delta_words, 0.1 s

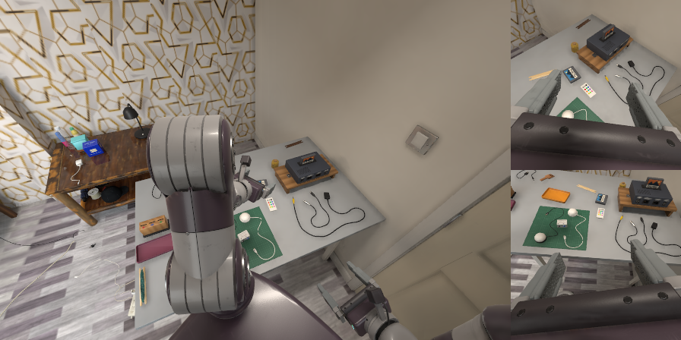R 227 612 166, -31 50 81, 84 -25 48, 94. L 14 531 454, 41 53 74, 85 7 -52, 94. Base. Camera 1731, 0 73 69, 100 0 0

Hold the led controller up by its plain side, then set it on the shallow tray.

R right 1 away 1 tipaway 0 L right 1 tipaway 0 B495529461
